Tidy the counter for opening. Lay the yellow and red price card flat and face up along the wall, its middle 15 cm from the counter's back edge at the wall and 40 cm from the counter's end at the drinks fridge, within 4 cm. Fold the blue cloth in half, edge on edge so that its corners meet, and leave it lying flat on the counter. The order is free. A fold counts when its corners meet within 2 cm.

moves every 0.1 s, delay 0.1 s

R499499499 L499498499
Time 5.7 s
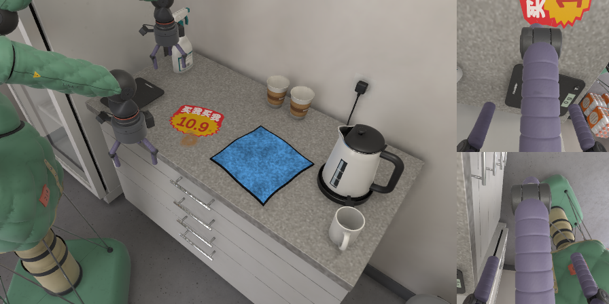C547 R440682414500600500509500400102e379576369 L451678527500600500509500400102e371585507

R499500499 L499500499
R499506499e502509501 L499505499e503509500
R499513499e502516501 L499513499e502517500
R499522498e503524501 L498522499e503525500
R499528498e504527501 L499528499e503528501
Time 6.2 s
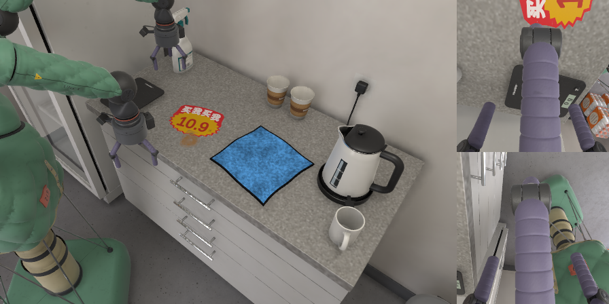C547 R440684414500600500509500400102e379578369 L451680527500600500509500400102e372587508

R499528499e504528501 L499527499e503528501
R499528499e503529501 L499528498e503530500
R499527499e502529501 L499526499e502529500
R499524499e502527501 L499524499e502528500
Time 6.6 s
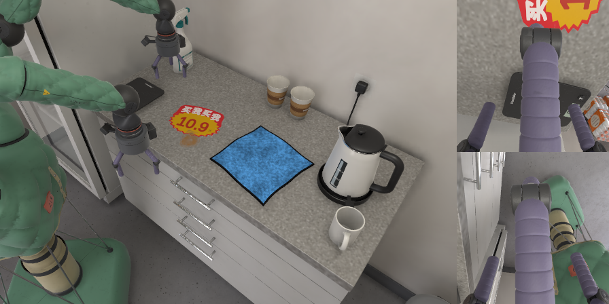C547 R440694414500600500509500400102e380586369 L451690527500600500509500400102e372595508

R499524499e502527501 L499523499e502527500
R499524499e502526501 L499523499e502527500
R499522499e502526501 L499522499e502526500
R499522499e502525500 L499522499e502526500
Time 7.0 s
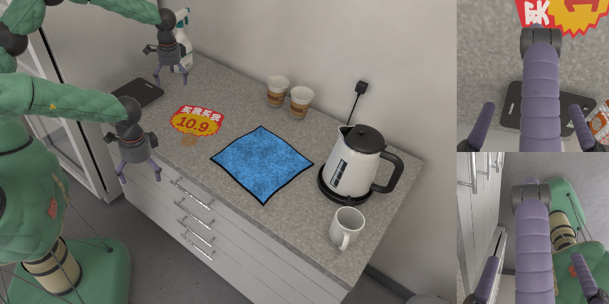C547 R440702414500600500509500400102e380595369 L451699527500600500509500400102e372604508

R499524499e502527500 L499523499e502528500
R499525499e502529500 L499524498e502530500
R499522499e499529500 L499521498e501530499
R499514499e499522500 L499514499e501522499
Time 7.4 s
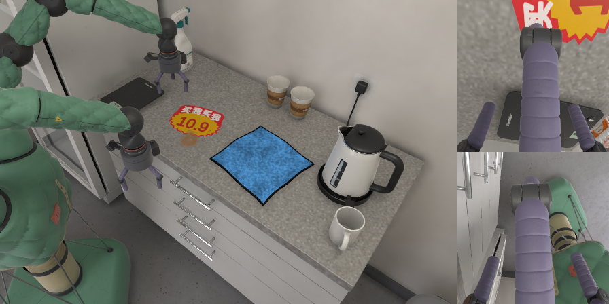C547 R440710414500600500509500400102e380603369 L451707527500600500509500400102e372612508

hold
hold
R499500499
hold
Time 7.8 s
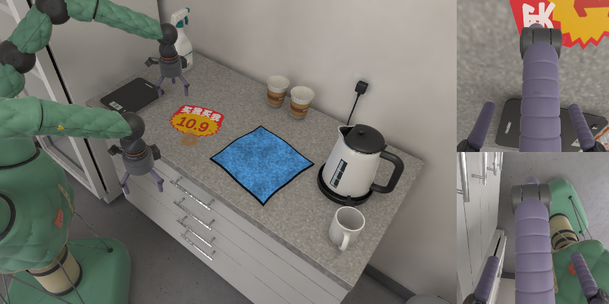C547 R440714414500600500509500400102e379608369 L451710527500600500509500400102e371617507

hold
hold
R500498508503500498497 L498499497500500500492
R502497519506501496490 L498500496500499500479
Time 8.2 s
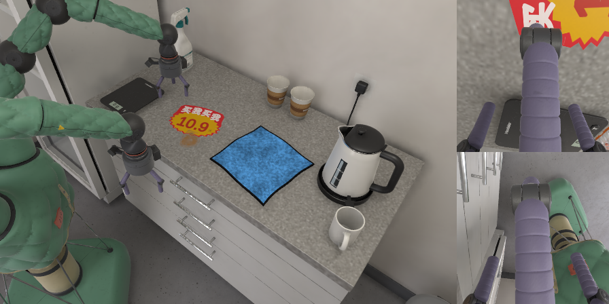C547 R440714414500600500509500400102e379608369 L451711527500600500509500400102e372617507

R505496534511502493500 L497500494
R507495546514503491482 L496500494500499500464
R509494555518503489500 L496501493500498500500
R510493561520503487489 L495502492500498499472
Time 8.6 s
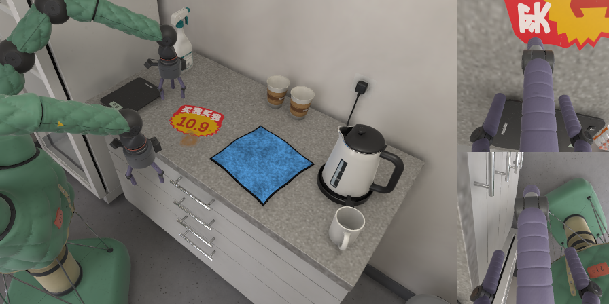C547 R441714426507599511507511401084e378608371 L450711526500600500510500400067e371617507

R509493563521504487500 L495503491
R508493562521505487490 L494504490501498500471
R507492561522505488500 L495505490501498500500
R506493559522505488491 L495506490500498500474
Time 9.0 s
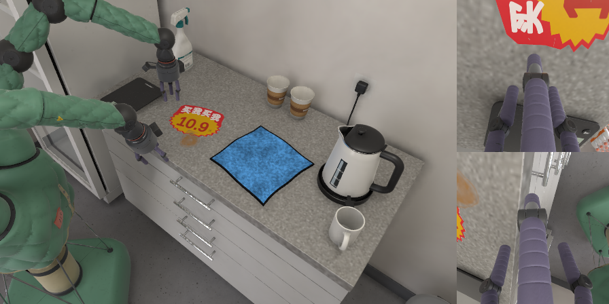C547 R445712446522592532505532405067e377609375 L449713523500600500512500401033e370616507

R505493556523506488500 L495508491500498500500
R503494553523506489492 L495509491500498500486
R502495546521507489500e507507516 L495509493
R501496540519506490500e510503518 L496509494500499500500
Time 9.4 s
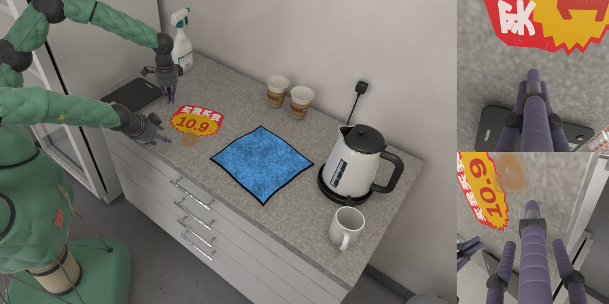C547 R446710465535578552505553416052e377611380 L448716520500600500514500401005e370616506

R499497537519506490496e510506519 L497508495500499500495
R497498537520507491500 L498508496
R494501536522507490500 L498508497
R494502532522507490500 L498508498
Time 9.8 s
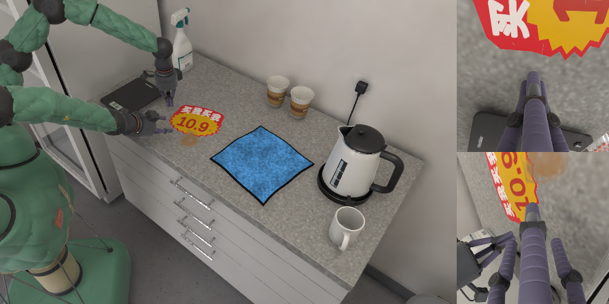C547 R447710477547562563505569428049e380612386 L447719519500600500515500401002e370616506

R494504528522507490497 L498507498
R494505525521507490500 L499506498
R495505521518507492500 L499504499
R495504515515506493500 L499503499
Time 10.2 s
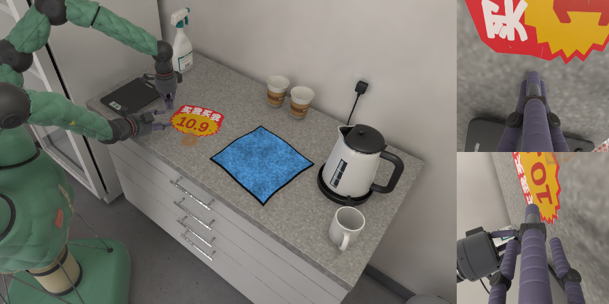C547 R445712487558540571509584446046e382619394 L447722519500600500515500401002e371617506

R497501510510504495500 L499502499
R497501504506502497500
hold
hold
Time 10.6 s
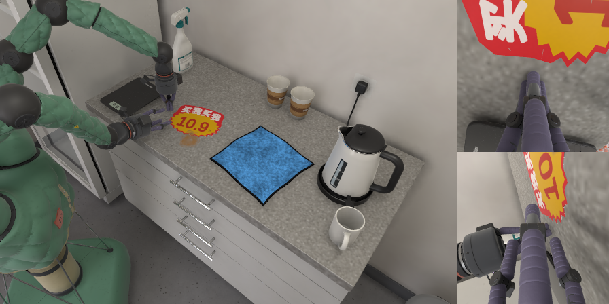C547 R444713491563529572511589455046e384624399 L447723519500600500515500401002e372618506

R499498499
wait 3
L499497498
R498497498 L498496498
R498496498
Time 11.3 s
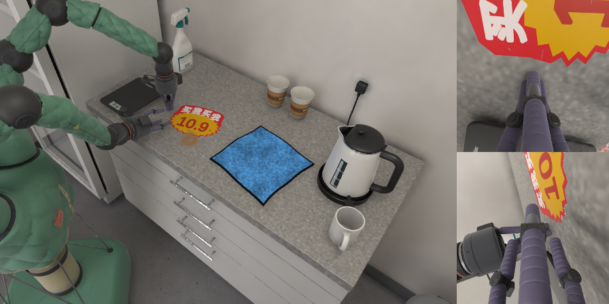C547 R444713491563528572511589456046e384625400 L447723519500600500515500401002e372618506

hold
hold
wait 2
L499500499
L499501499
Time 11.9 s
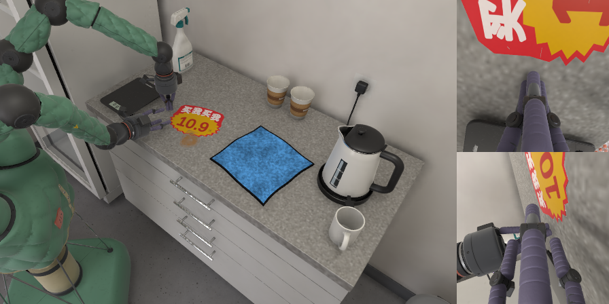C547 R444713490563528572511589456046e383624399 L446723519500600500515500401002e371617506

L499503499
L499504499
L499504499
L499504499
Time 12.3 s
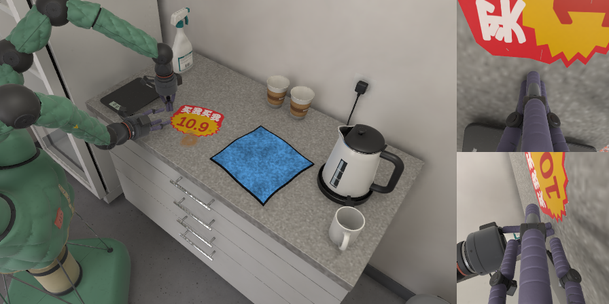C547 R444713490563528572511589456046e383624399 L446724519500600500515500401002e372618507

L499504499
L499498499
hold
hold
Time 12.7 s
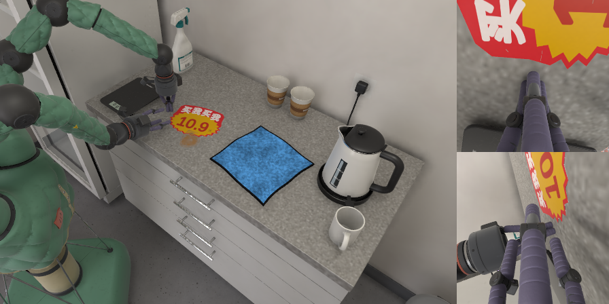C547 R444713490563528572511589456046e383624399 L446725519500600500515500401002e372618507

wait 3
L500498499
L502498498
L504498497
L506498496
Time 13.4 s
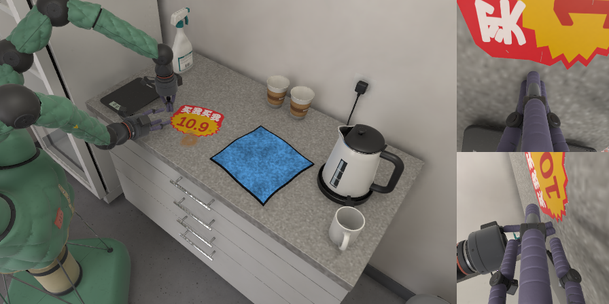C547 R444713490563528572511589456046e383624399 L447725518500600500515500401002e372618507

L506498496
L506498496
L506498497
L508498496
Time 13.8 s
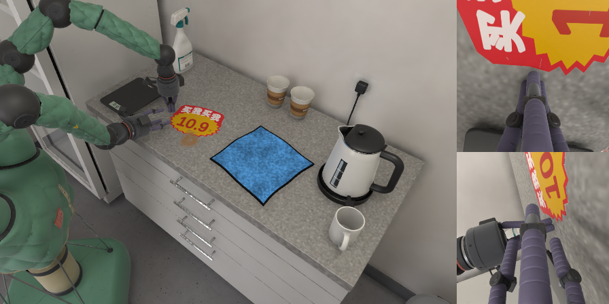C547 R444713491563528572511589456046e383624399 L448725518499600500516500401002e374619506

L500498499500500500500
L499498499500500499500
R500499499
hold
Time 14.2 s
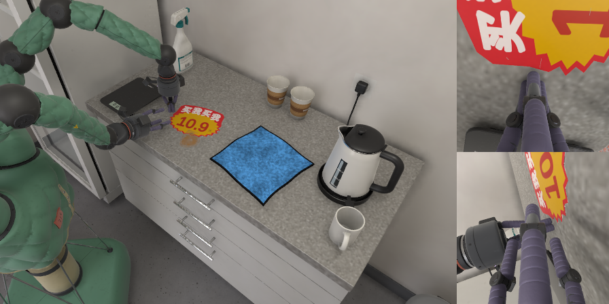C547 R444713490563528572511589456046e383625399 L448725518498600500515501401002e374620506

hold
R499498499 L500498499
hold
L502498498500500498500
L505497497
R499498499 L507496496
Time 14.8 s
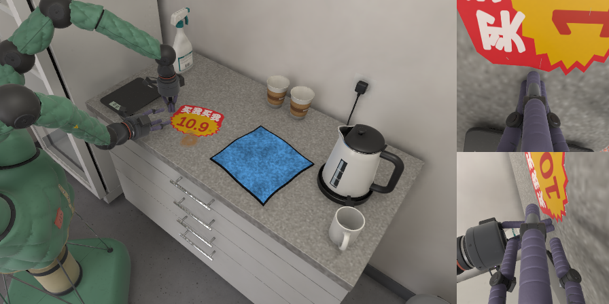C547 R444713490563528572511589456046e384624399 L448725518499600500515501401002e374619506

L510495495
L510493495
L510490495
R500499498 L510488495499500497500
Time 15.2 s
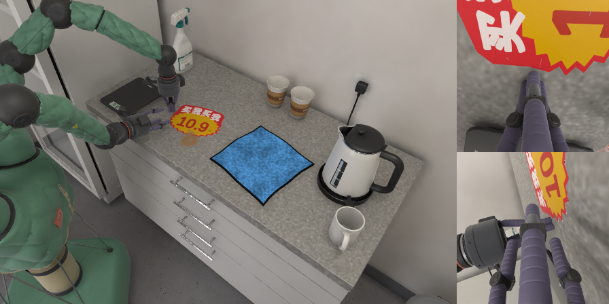C547 R444712491563528572511589456046e383624399 L448725518497600501515501401002e375620506

L511486495
R500498498 L512484494
R499498499 L512484495
L512484494
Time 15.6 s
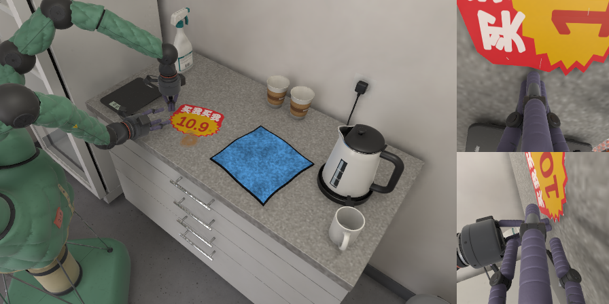C547 R444712491563528572511589456046e384624399 L448723518496600501515502401002e375620505

R500499499 L513485494
L513485494
L514486494
L514487494
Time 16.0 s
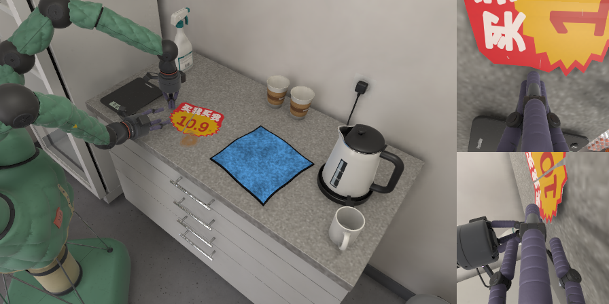C547 R444712491563528572511589456046e384625399 L449719517496600501516502401002e375619505

L514489493
L514490493
L514492493
L512494494
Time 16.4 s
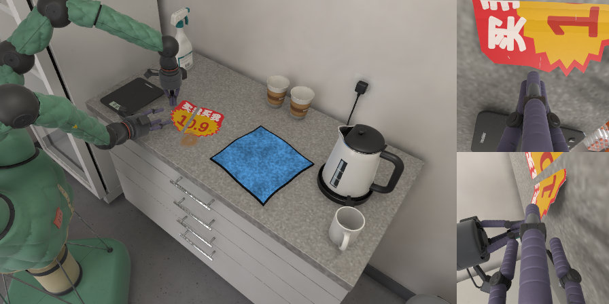C547 R444712491563528572511589456046e384625399 L451715517497600501516501401002e374618504

hold
hold
hold
R505501503 L507502496
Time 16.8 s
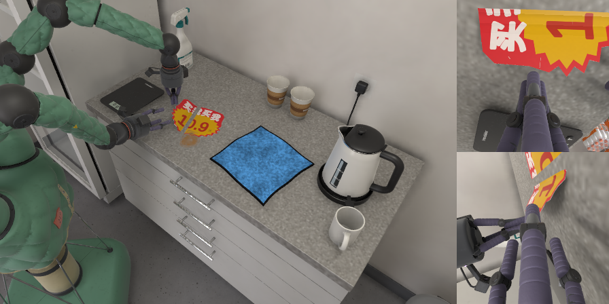C547 R444712491563528572511589456046e384625399 L452713516498600501516501401002e375618504

R510503508500500501500
R515505513
R517506516501500502500
R518506517
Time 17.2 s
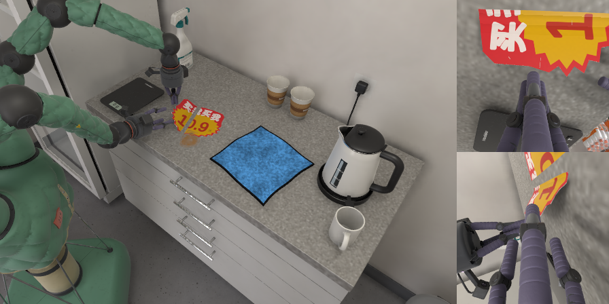C547 R446714493563529572510589456046e385626401 L453713516498600501515501401002e375618504

R518506518
R516506517
R514505515
R509503510
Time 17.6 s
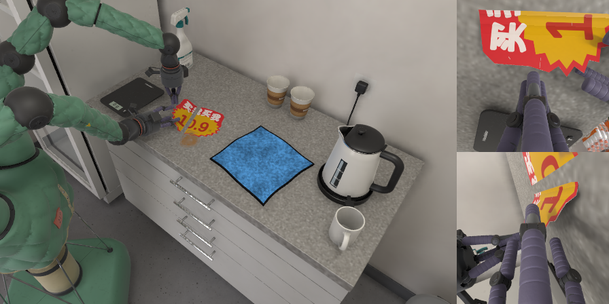C547 R452716499562529573509589456046e388631406 L453713516498600500515501401002e375618504

hold
hold
R500499499500500500460
R500499499500500500460
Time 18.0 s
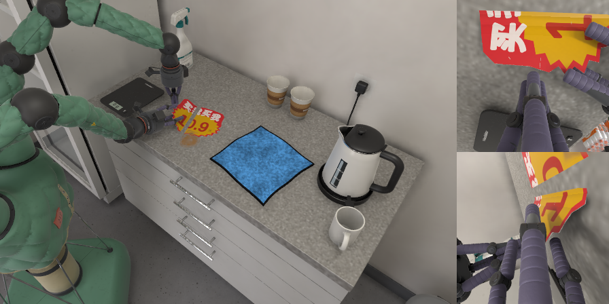C547 R454717502562529573509589456046e389633407 L453713516499600500516501401002e374618503

R500499499500500500460
hold
hold
R500499499500500500462
hold
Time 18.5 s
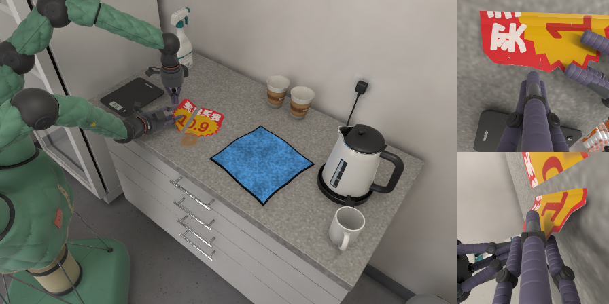C547 R454717502562529573509589456022e389633408 L453713516499600500516501401002e374618504

hold
hold
hold
hold
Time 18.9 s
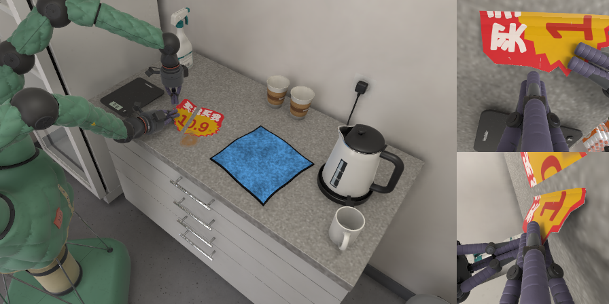C547 R454717502562530573509589456006e389633408 L453713516499600500515501401002e374618503

hold
L499497499
L494488502500501498500
L490473506501503497500
R501496498 L487456510503506497500
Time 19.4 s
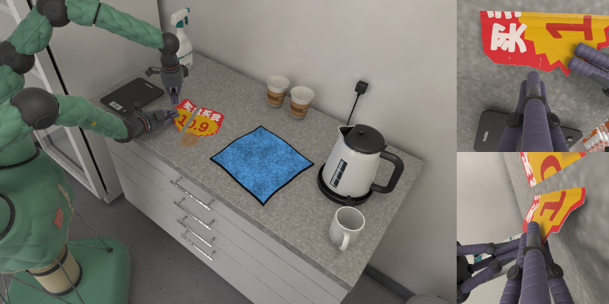C547 R454718502562530573508589456005e389633407 L453713516500600500515500401002e373617504

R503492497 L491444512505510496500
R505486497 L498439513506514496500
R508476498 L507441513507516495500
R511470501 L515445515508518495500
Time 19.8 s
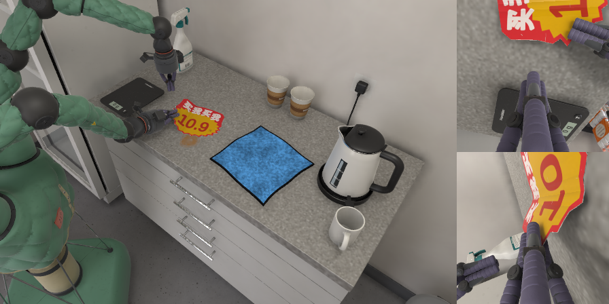C547 R454716502561530573509589456005e389632407 L450697520504600504506504400002e365610503

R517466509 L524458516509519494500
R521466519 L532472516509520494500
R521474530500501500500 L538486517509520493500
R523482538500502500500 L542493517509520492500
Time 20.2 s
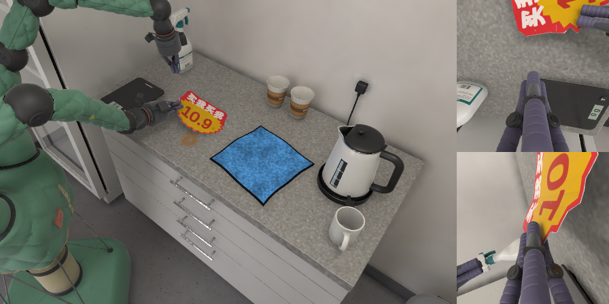C547 R459707504562529572509589456006e387629406 L457682525512599512485513402002e365609501

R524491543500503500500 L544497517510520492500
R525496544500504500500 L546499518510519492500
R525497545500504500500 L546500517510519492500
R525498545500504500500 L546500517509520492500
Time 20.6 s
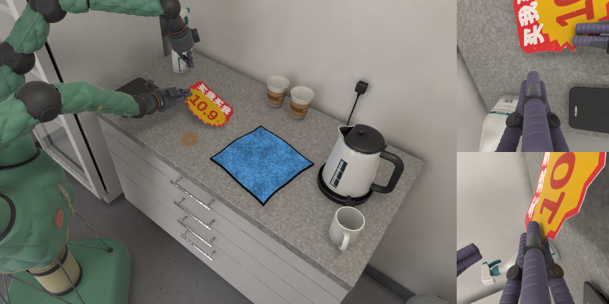C547 R467703518564530571508589456007e389634415 L472681531523596518465525410002e372614501

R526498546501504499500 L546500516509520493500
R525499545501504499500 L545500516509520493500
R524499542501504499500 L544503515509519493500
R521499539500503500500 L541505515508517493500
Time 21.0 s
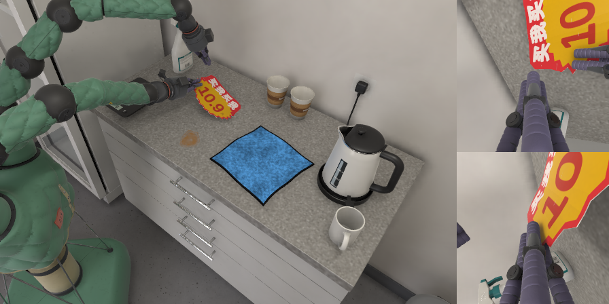C547 R476703533568529567506589455006e390646427 L487682537534592520448536423002e381622502

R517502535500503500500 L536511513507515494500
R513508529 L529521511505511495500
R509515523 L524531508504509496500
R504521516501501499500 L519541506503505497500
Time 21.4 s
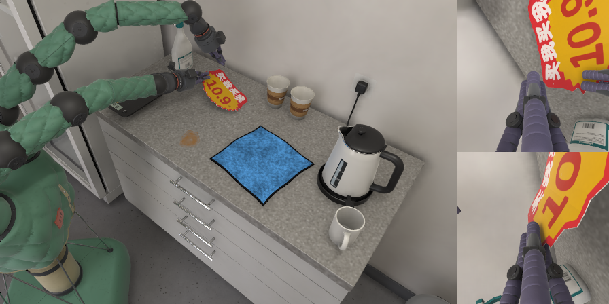C547 R483704546570530565504589455005e391660438 L500686542543588520438545436002e389632503

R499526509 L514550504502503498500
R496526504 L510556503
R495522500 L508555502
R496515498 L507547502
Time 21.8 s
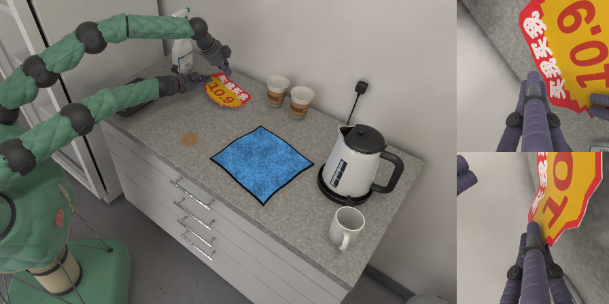C547 R485712551571529564504589455005e390674443 L506702545546586520436548440002e394641504

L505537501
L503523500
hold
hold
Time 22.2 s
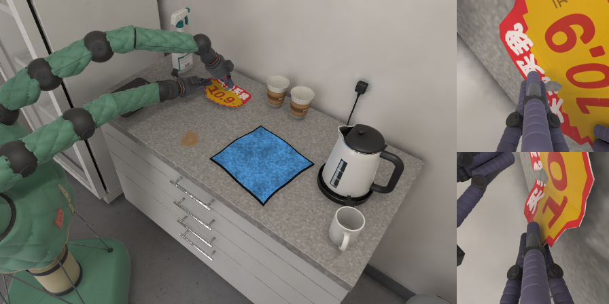C547 R484716552571528565505589456005e389678444 L508716545547586520436548440002e397649505

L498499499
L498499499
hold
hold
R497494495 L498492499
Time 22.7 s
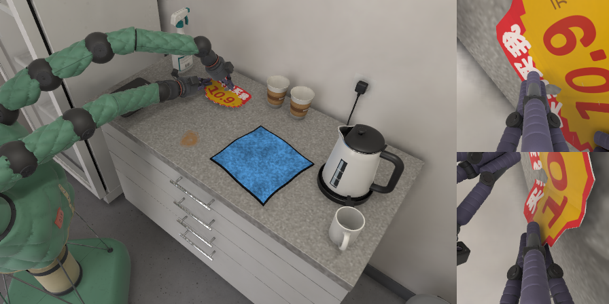C547 R484716552571528565505590456005e389678444 L508717546547586520436549440002e397650505

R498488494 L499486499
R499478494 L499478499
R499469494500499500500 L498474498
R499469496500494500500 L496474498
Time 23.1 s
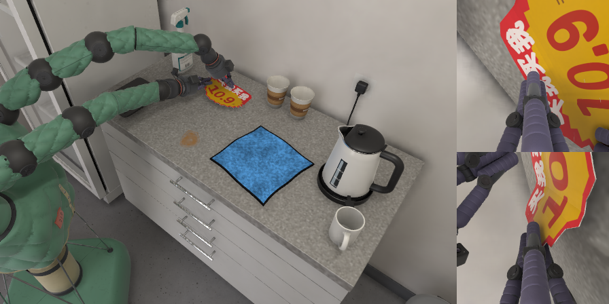C547 R485714551571529564504589455005e390675443 L508714546547586520436549440002e397649505

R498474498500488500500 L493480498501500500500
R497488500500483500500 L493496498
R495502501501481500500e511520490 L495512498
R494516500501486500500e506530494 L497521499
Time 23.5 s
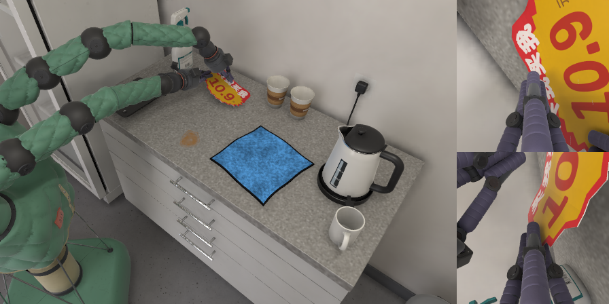C547 R485706551564529571509589456005e392670441 L507708546547586521436549441002e395645505

R493524499e500536498 L498522500
R494524498e498532501 L498518499
R494520498500499500500e497527502 L498514498
R496512498e499516502 L499508498
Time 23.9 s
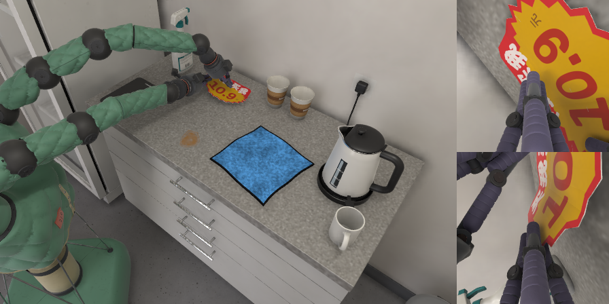C547 R484713552555529579514590458005e393679439 L507715546547586521436549441002e396647506

Re500508501
R497500497
L498498499
hold
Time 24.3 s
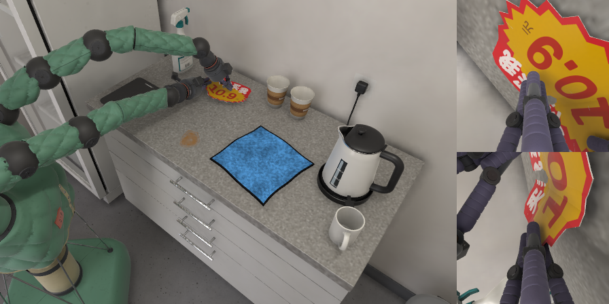C547 R483716552555529579514589458005e392683440 L507718545547586521436549441002e396648506

hold
hold
R497499497500500500537
L499500499
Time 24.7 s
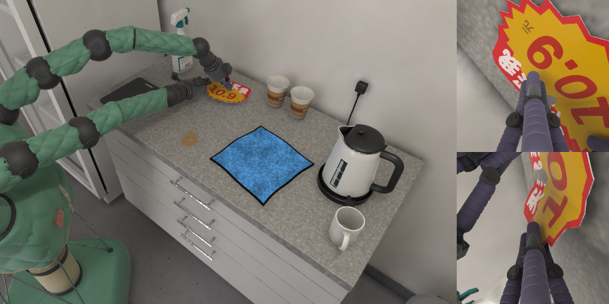C547 R483716552555529579514589458005e392683440 L507718545547586521436549441002e396648506

L499503499
L499505499
L498505499
L498505498
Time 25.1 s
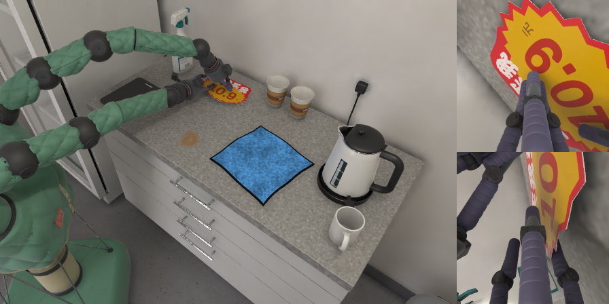C547 R483716552555529579514589458043e392683440 L507719546547586521436549441002e396648506

L498506498
L498506499
L498506499
L499506499
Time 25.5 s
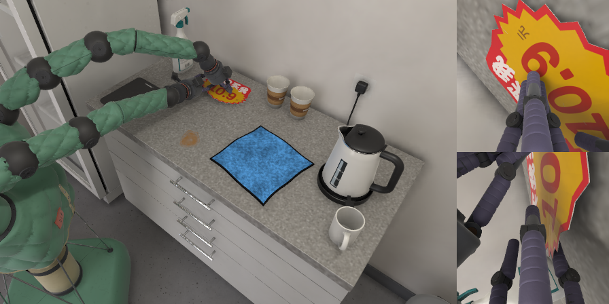C547 R483716552555529579514589458043e392683440 L507722546547586521436549441002e396649506

L499505498
L499506498
L499506498
L498507499
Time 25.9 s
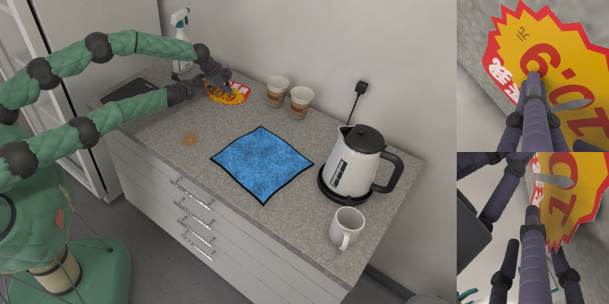C547 R483716552555529579514589458043e392683440 L507723546547586521436549441002e397650506

L498498499
hold
hold
hold
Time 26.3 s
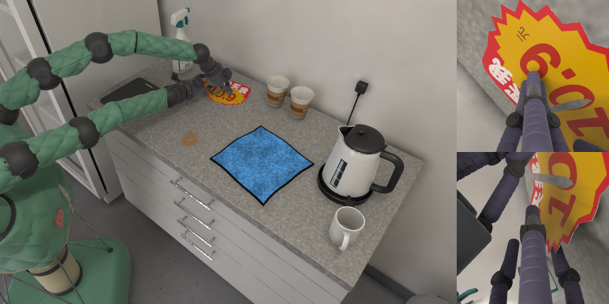C547 R483716552554529579514589458043e392683440 L507723546547586521436549441002e397650506

hold
hold
R495497494
R493495491
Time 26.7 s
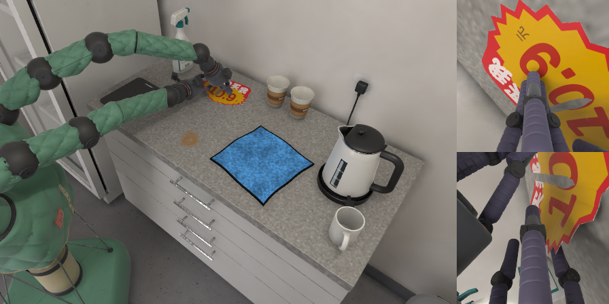C547 R483716552555529579514589458043e392683440 L507723546547586521436549441002e396650506

R490493486 L499498498
R487491481
R484491478
R483490476
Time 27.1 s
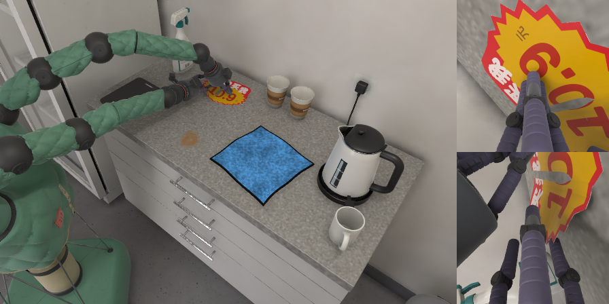C547 R481715549555529579514589458043e390682437 L507723546547586521436549441002e397650506

R483491476
R484492478
R489494484
hold
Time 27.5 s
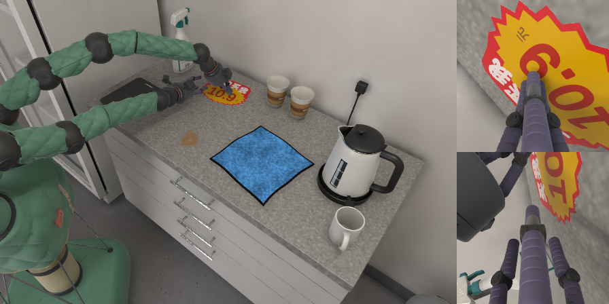C547 R475712541555529579514589458043e385679430 L507723545547586521436549441002e397650506

hold
hold
hold
hold
